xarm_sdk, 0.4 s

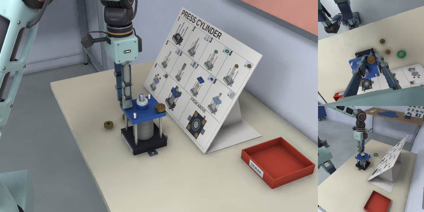R 350 328 938, 0 0 -100, -20 98 0, 33. Base. Camera 256 -566 1474, 17 83 -54, 98 -21 -1
arm.set_servo_cartesian([349.6, 328.2, 938.0, -180.0, -0.2, -168.5])
arm.set_gripper_position(206)
base.move(0.0, 0.0, 0.0)

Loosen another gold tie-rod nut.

arm.set_servo_cartesian([349.7, 328.1, 938.1, -179.9, -0.2, -217.4])
base.move(0.0, 0.2, 0.0)
